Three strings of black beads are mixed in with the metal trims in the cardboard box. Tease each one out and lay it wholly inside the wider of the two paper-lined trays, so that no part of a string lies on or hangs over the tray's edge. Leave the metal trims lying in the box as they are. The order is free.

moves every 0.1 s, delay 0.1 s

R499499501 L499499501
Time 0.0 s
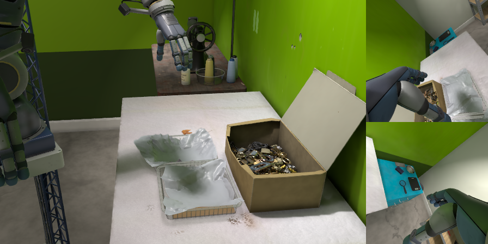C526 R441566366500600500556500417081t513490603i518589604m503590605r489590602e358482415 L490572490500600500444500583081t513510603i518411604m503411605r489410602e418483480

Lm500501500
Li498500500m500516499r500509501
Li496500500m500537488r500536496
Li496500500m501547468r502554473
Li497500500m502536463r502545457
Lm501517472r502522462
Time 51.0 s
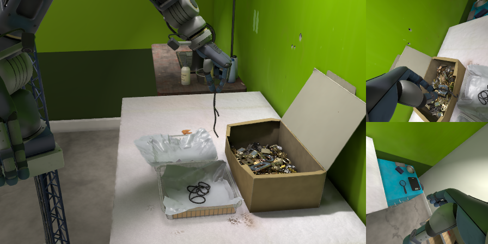C526 R441566366500600500556500417081t513490603i518589604m503590605r489590602e358481415 L518589489497600501405497531000t513468604i514455605m506463556r492465549e442493463

L477514476499500498500
L484522483e501501495
L490527491e513508494
L495530496
L498531499
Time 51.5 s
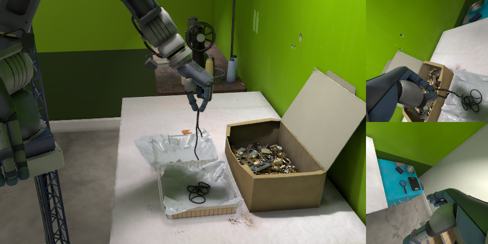C526 R441566366500600500556500417081t513490603i518589604m503590605r489590602e358482415 L508599477500600500405500531000t513468604i514455605m506463556r492465549e438491461

L499532501
L500532501500500499500
L500532501
L499532501
L499531501
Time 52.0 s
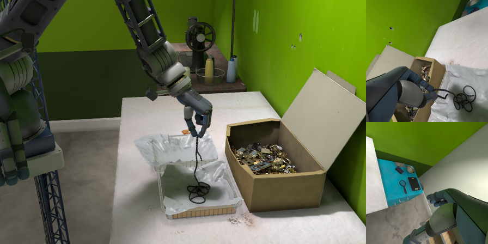C526 R441566366500600500556500417081t513490603i518589604m503590605r489590602e358482415 L508617476500600500405500531000t513468604i514455605m506463556r492465549e453501459

L500532500
L500535500
L499536500e525532498
L499535500e522531499
L499532501e519530498
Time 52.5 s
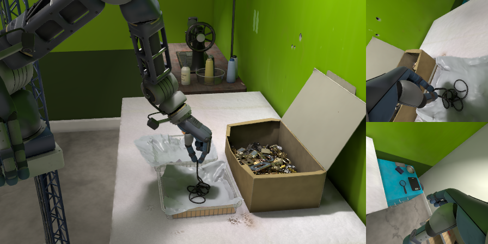C526 R441566366500600500556500417081t513490603i518589604m503590605r489590602e358481415 L508636476500600500405500531000t513468604i514455605m506463556r492465549e467517456

L499528501e515527498
L499523500
L499518500
L499513500
L499507500
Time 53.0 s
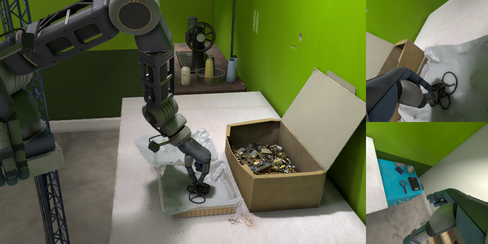C526 R441566366500600500556500417081t513490603i518589604m503590605r489590602e358482415 L508651477501600500405501531000t513468604i514455605m506463556r492465549e475531455

hold
hold
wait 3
Lt499499499i500501499m500500501r500501502
Lt499503500i499496500m500501503r500501504
Lt499505501i499493501m500502504r500501505
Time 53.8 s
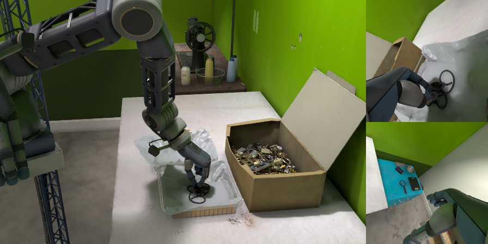C526 R441566366500600500556500417081t513490603i518589604m503590605r489590602e358482415 L508653476501600500405501531000t513468604i514455605m506463556r492465549e476533455

Lt499506501i499493501r500501505
Lt500504501m500500502
Lt500502500i500498500
Lm500499501
L500498501m500499501
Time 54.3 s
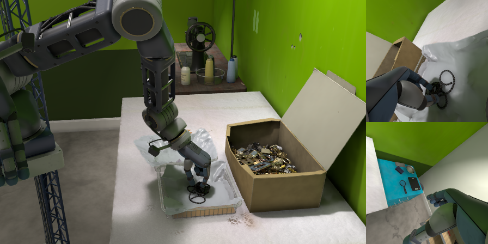C526 R441566366500600500556500417081t513490603i518589604m503590605r489590602e358482415 L508653476501600500405501531006t512474605i513447606m506465561r492467556e476533455

L500490501
L499481501m499499501
L499474500
L499468500m500500501e484470504
L499459500e477461506
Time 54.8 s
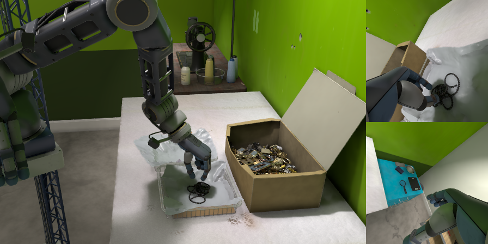C526 R441566366500600500556500417081t513490603i518589604m503590605r489590602e358482415 L508646476501600500405501531006t512474604i513447605m505463562r492467556e472526455

L499451501
L499450501
L499454501
L499465500
L500476500
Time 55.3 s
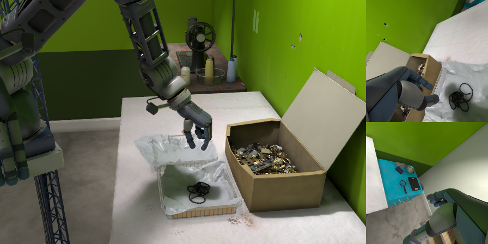C526 R441566366500600500556500417081t513490603i518589604m503590605r489590602e358482415 L508622477501600500405501531006t512474604i513447605m506464563r492467556e457505458

L500488501
L499496501
hold
hold
hold
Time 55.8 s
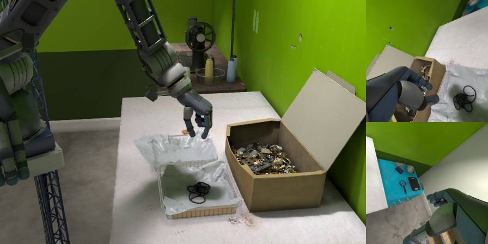C526 R441566366500600500556500417081t513490603i518589604m503590605r489590602e358482415 L508615477501600500405501531006t512474604i513447605m506464563r492467556e452500458

hold
hold
hold
hold
hold
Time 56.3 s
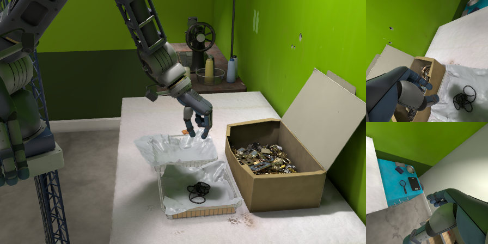C526 R441566366500600500556500417081t513490603i518589604m503590605r489590602e358482415 L508615477501600500405501531006t512474604i513447605m506464563r492467556e452500458

done
